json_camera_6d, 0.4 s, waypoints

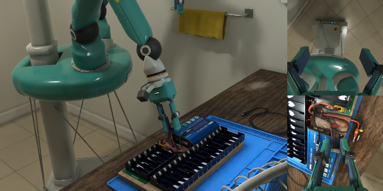R 82 90 1003, 29 95 12, -81 17 56, 20. L 145 -346 1412, 6 91 41, 3 40 -91, 96. Camera 559, -6 -91 -41
{"right": {"position": [0.082, 0.090, 1.003], "rotation": [-0.514, 0.258, -0.818, -0.808, 0.174, 0.562], "gripper": 0.020}, "left": {"position": [0.145, -0.346, 1.412], "rotation": [0.998, -0.063, 0.002, 0.027, 0.404, -0.914], "gripper": 0.096}}

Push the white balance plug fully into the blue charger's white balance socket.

{"right": {"position": [0.072, 0.089, 0.982], "rotation": [-0.611, 0.114, -0.783, -0.772, 0.130, 0.622], "gripper": 0.014}, "left": {"position": [0.145, -0.346, 1.412], "rotation": [0.998, -0.064, 0.002, 0.027, 0.404, -0.914], "gripper": 0.096}}
